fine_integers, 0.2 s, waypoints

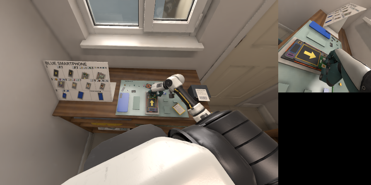R 379 -301 35, 1 1 -100, 58 81 1, 8, tips 18 30 106, 18 63 108, 6 43 74, -10 40 66, -22 39 60. Base. Camera 63 -32 708, 49 -21 -85, -39 -92 0
37947,-30141,3547,9641,29861,136,800,1760,3010,10644,1808,6312,10782,579,4307,7377,-1018,4010,6589,-2161,3922,5951,0,0,0

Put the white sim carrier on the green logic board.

37922,-30121,3308,9646,29861,136,796,1760,3052,10644,1802,6318,10777,570,4309,7390,-1024,4051,6574,-2081,3935,5901,1,-2,-1
